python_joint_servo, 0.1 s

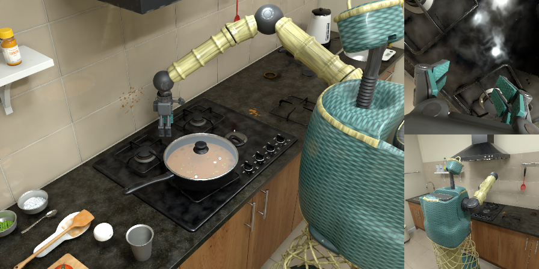R joints 117 5 46 81 -51 -59 16, 818 87 74, 1 1 -100, -62 78 1, 96. Torso joints 629. Base. Camera -261 1117 1098, 53 -62 -58, -77 -64 -1
arm.servo_j([2.049, 0.092, 0.806, 1.421, -0.890, -1.022, 0.273])
arm.gripper.move(0.096)
torso.move(0.629)
base.move(0.000, 0.000, 0.000)

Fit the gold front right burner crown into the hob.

arm.servo_j([2.078, 0.189, 0.770, 1.497, -0.910, -1.003, 0.286])
